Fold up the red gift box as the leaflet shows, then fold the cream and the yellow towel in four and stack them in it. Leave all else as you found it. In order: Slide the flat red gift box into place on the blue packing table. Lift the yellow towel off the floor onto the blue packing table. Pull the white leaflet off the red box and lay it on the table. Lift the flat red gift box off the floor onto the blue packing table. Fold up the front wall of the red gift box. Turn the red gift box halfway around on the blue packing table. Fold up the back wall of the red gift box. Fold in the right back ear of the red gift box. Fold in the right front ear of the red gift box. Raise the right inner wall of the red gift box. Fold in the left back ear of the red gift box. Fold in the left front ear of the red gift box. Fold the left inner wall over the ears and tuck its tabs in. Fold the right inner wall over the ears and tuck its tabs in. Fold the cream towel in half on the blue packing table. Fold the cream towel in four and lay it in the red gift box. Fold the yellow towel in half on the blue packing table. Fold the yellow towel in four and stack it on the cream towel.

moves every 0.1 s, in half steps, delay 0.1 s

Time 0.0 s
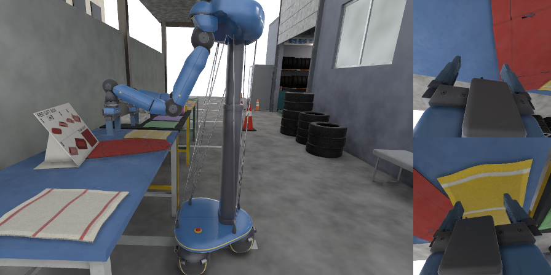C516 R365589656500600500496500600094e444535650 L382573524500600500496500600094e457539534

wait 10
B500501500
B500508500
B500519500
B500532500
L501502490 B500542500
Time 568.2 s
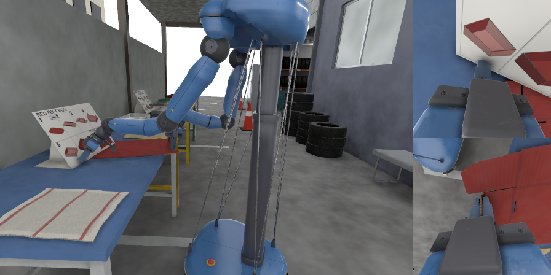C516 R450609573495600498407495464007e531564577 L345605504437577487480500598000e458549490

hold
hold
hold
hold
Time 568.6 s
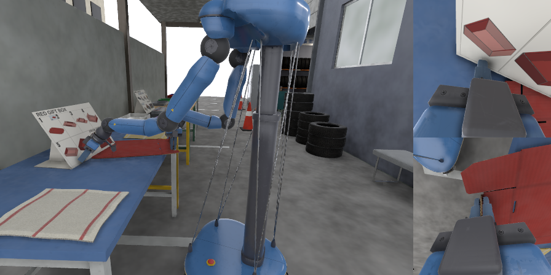C516 R450609573495600498407495464007e531564577 L345605504437577487480500598000e458549490

hold
hold
hold
hold
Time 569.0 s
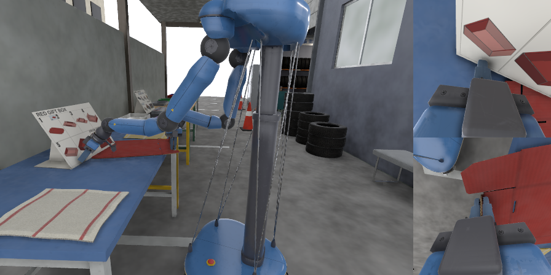C516 R450609573495600498407495464007e531564577 L345605504437577487480500598000e458549490

hold
hold
hold
hold
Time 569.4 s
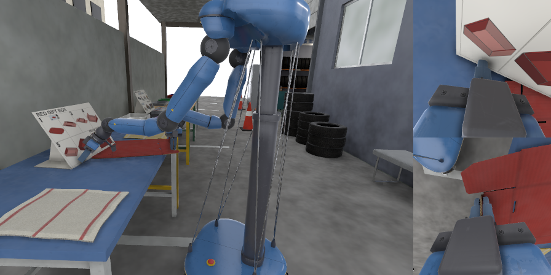C516 R450609573495600498407495464007e531564577 L345605504437577487480500598000e458549490

hold
hold
hold
hold
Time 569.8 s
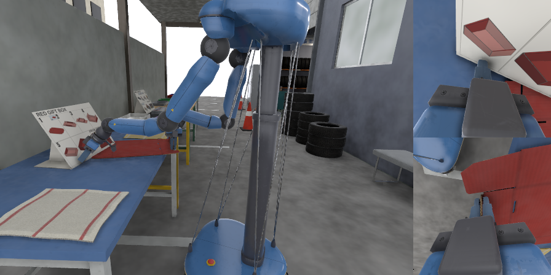C516 R450609573495600498407495464007e531564577 L345605504437577487480500598000e458549490

hold
hold
hold
hold
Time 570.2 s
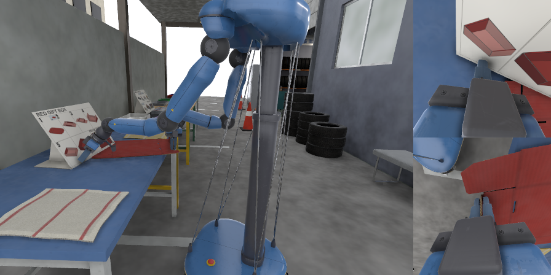C516 R450609573495600498407495464007e531564577 L345605504437577487480500598000e458549490

hold
hold
hold
hold
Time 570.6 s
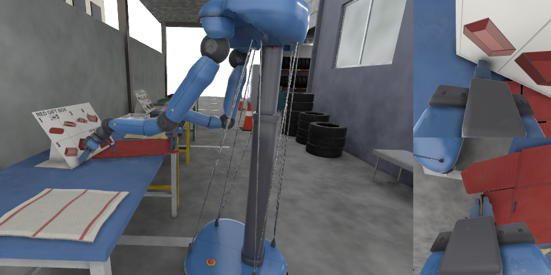C516 R450609573495600498407495464007e531564577 L345605504437577487480500598000e458549490

hold
hold
hold
hold
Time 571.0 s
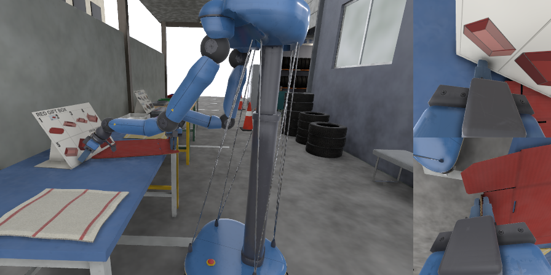C516 R450609573495600498407495464007e531564577 L345605504437577487480500598000e458549490

hold
hold
hold
hold
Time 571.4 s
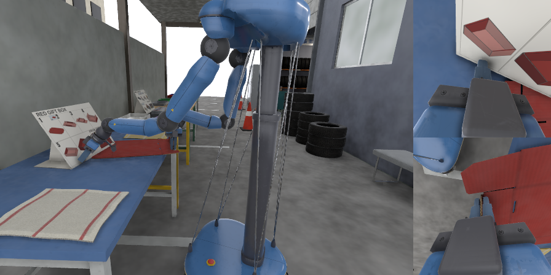C516 R450609573495600498407495464007e531564577 L345605504437577487480500598000e458549490

hold
hold
hold
hold
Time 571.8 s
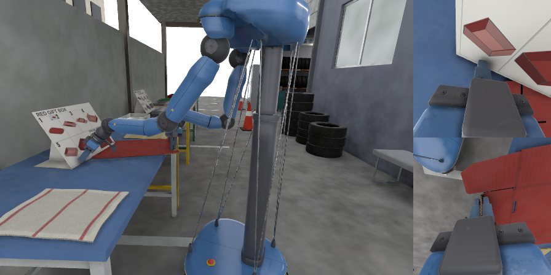C516 R450609573495600498407495464007e531564577 L345605504437577487480500598000e458549490

hold
hold
hold
hold
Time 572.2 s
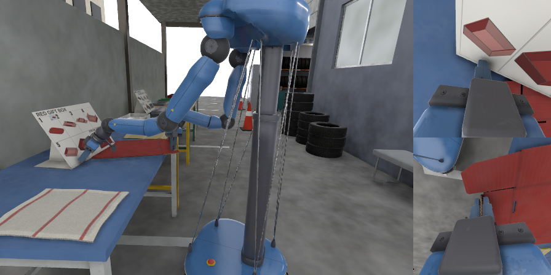C516 R450609573495600498407495464007e531564577 L345605504437577487480500598000e458549490

hold
hold
hold
hold
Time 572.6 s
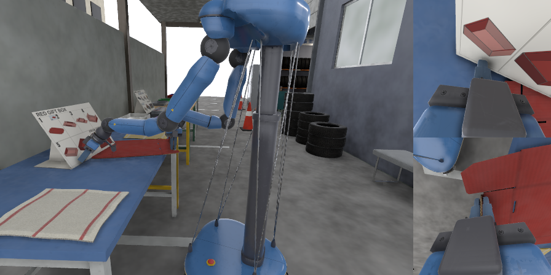C516 R450609573495600498407495464007e531564577 L345605504437577487480500598000e458549490

hold
hold
hold
hold
hold
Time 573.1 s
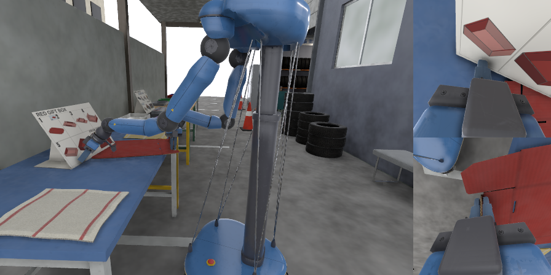C516 R450609573495600498407495464007e531564577 L345605504437577487480500598000e458549490

hold
hold
hold
hold
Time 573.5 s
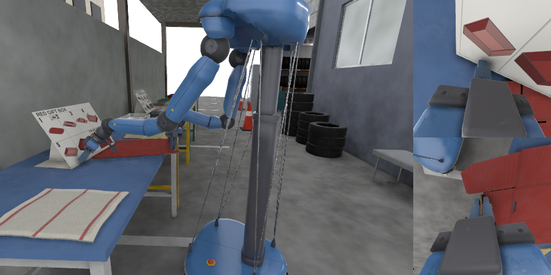C516 R450609573495600498407495464007e531564577 L345605504437577487480500598000e458549490

hold
hold
hold
hold
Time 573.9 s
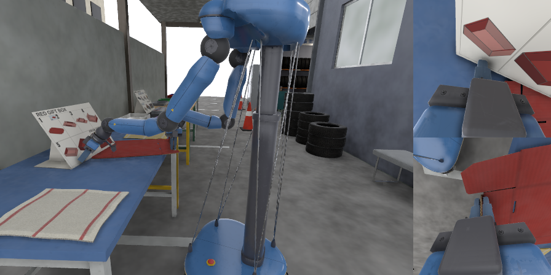C516 R450609573495600498407495464007e531564577 L345605504437577487480500598000e458549490

hold
hold
hold
hold
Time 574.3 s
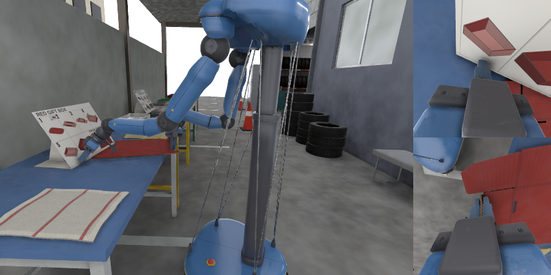C516 R450609573495600498407495464007e531564577 L345605504437577487480500598000e458549490

hold
hold
hold
hold
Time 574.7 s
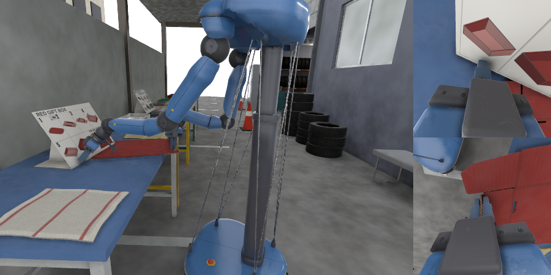C516 R450609573495600498407495464007e531564577 L345605504437577487480500598000e458549490

hold
hold
hold
hold
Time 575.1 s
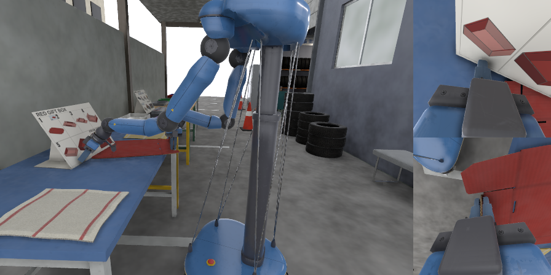C516 R450609573495600498407495464007e531564577 L345605504437577487480500598000e458549490

hold
hold
hold
hold
hold
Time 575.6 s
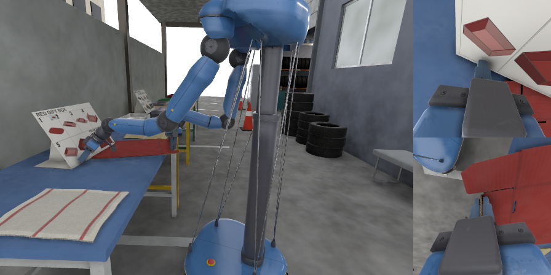C516 R450609573495600498407495464007e531564577 L345605504437577487480500598000e458549490

hold
hold
hold
hold
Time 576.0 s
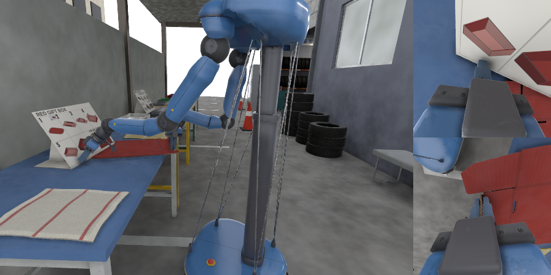C516 R450609573495600498407495464007e531564577 L345605504437577487480500598000e458549490

hold
hold
hold
hold
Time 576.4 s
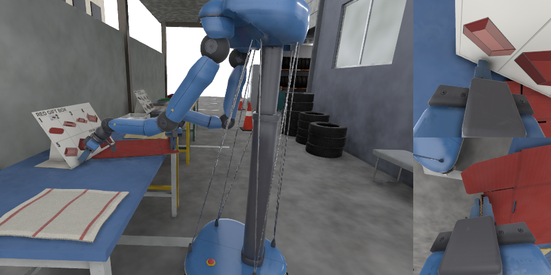C516 R450609573495600498407495464007e531564577 L345605504437577487480500598000e458549490

hold
hold
hold
hold
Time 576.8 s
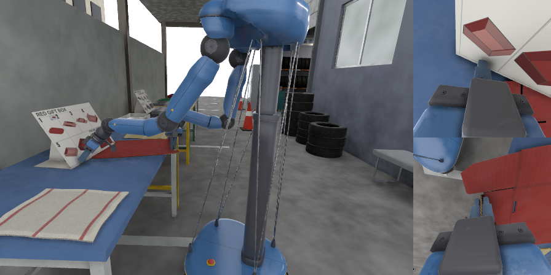C516 R450609573495600498407495464007e531564577 L345605504437577487480500598000e458549490

hold
hold
hold
hold
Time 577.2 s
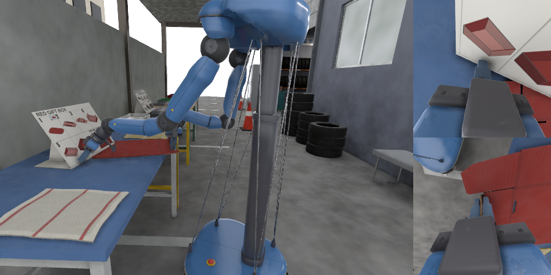C516 R450609573495600498407495464007e531564577 L345605504437577487480500598000e458549490

hold
hold
hold
hold
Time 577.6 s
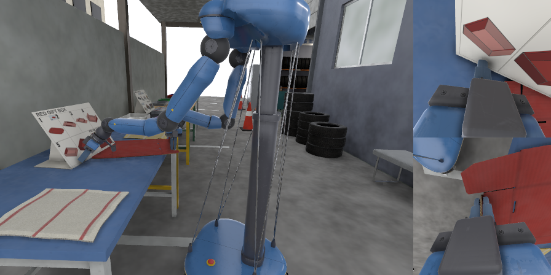C516 R450609573495600498407495464007e531564577 L345605504437577487480500598000e458549490

hold
hold
hold
hold
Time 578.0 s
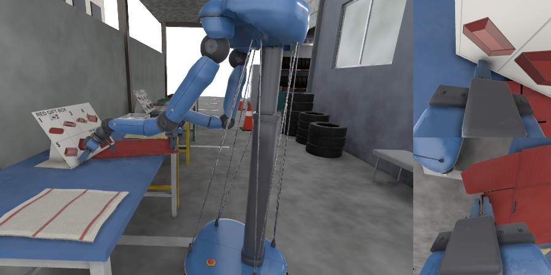C516 R450609573495600498407495464007e531564577 L345605504437577487480500598000e458549490

hold
hold
hold
hold
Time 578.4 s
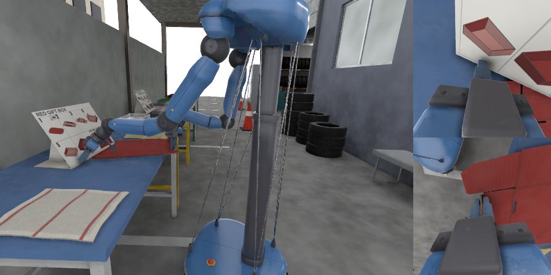C516 R450609573495600498407495464007e531564577 L345605504437577487480500598000e458549490

hold
hold
hold
hold
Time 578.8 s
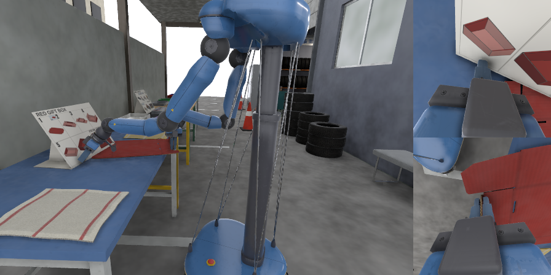C516 R450609573495600498407495464007e531564577 L345605504437577487480500598000e458549490

hold
hold
hold
hold
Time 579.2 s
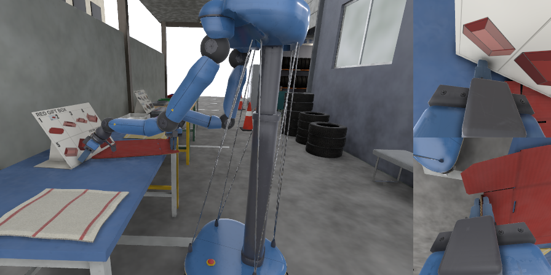C516 R450609573495600498407495464007e531564577 L345605504437577487480500598000e458549490

hold
hold
hold
hold
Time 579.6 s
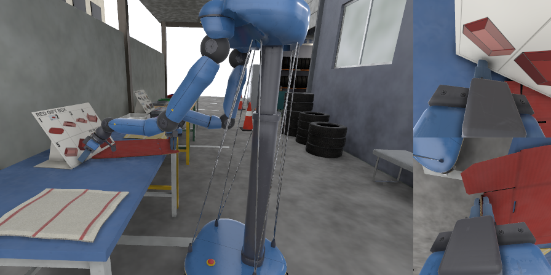C516 R450609573495600498407495464007e531564577 L345605504437577487480500598000e458549490

hold
hold
hold
hold
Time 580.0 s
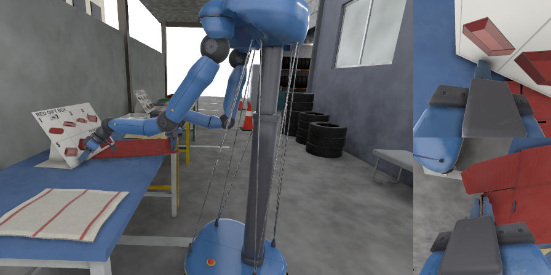C516 R450609573495600498407495464007e531564577 L345605504437577487480500598000e458549490

hold
hold
hold
hold
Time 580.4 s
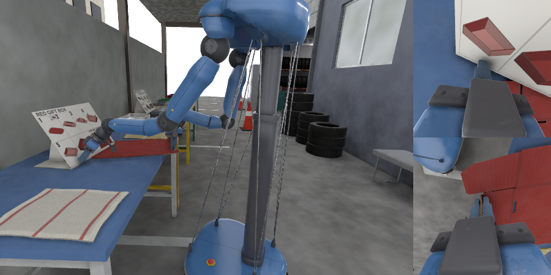C516 R450609573495600498407495464007e531564577 L345605504437577487480500598000e458549490

hold
hold
hold
hold
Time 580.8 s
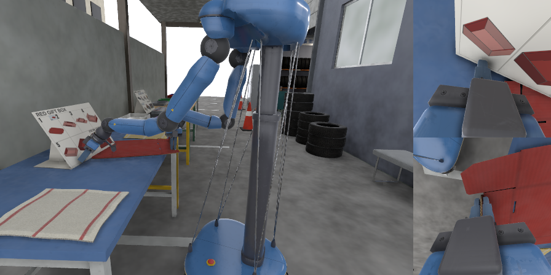C516 R450609573495600498407495464007e531564577 L345605504437577487480500598000e458549490

hold
hold
hold
hold
hold
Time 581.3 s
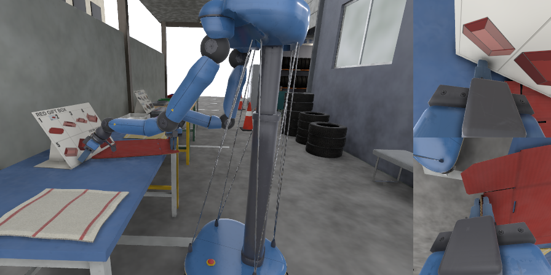C516 R450609573495600498407495464007e531564577 L345605504437577487480500598000e458549490

hold
hold
hold
hold
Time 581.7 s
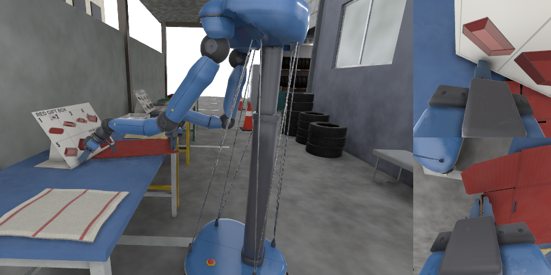C516 R450609573495600498407495464007e531564577 L345605504437577487480500598000e458549490

hold
hold
hold
hold
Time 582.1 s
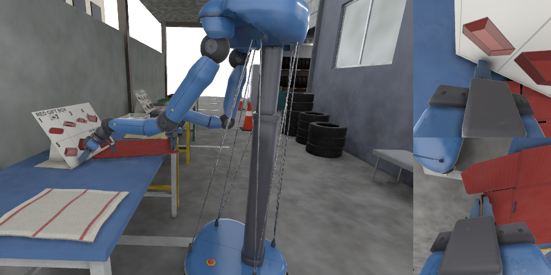C516 R450609573495600498407495464007e531564577 L345605504437577487480500598000e458549490

hold
hold
hold
hold
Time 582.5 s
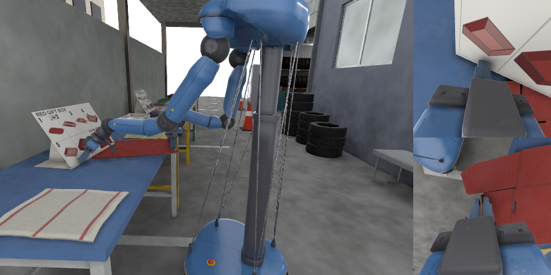C516 R450609573495600498407495464007e531564577 L345605504437577487480500598000e458549490

hold
hold
hold
hold
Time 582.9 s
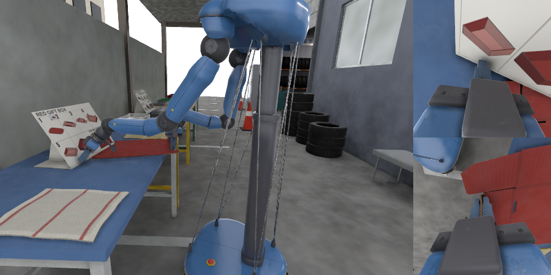C516 R450609573495600498407495464007e531564577 L345605504437577487480500598000e458549490

hold
hold
hold
hold
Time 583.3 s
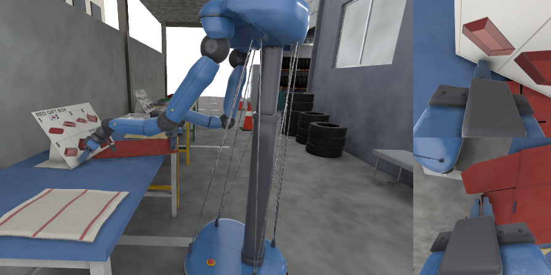C516 R450609573495600498407495464007e531564577 L345605504437577487480500598000e458549490

hold
hold
hold
hold
hold
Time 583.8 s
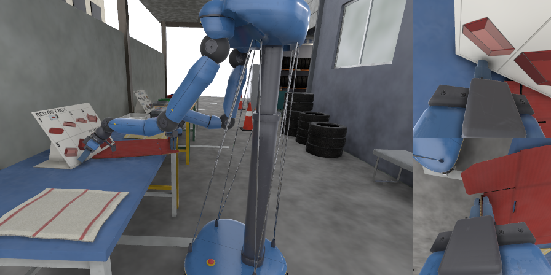C516 R450609573495600498407495464007e531564577 L345605504437577487480500598000e458549490

hold
hold
hold
hold
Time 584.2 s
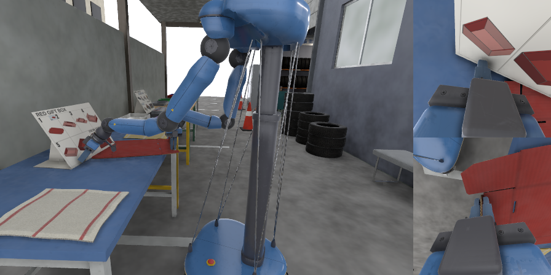C516 R450609573495600498407495464007e531564577 L345605504437577487480500598000e458549490

hold
hold
hold
hold
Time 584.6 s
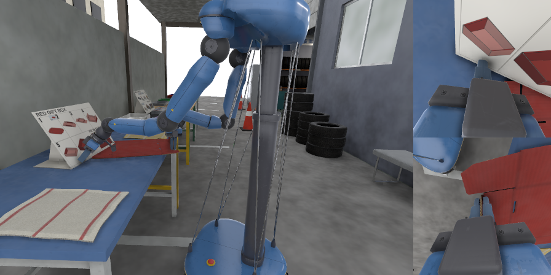C516 R450609573495600498407495464007e531564577 L345605504437577487480500598000e458549490

hold
hold
hold
hold
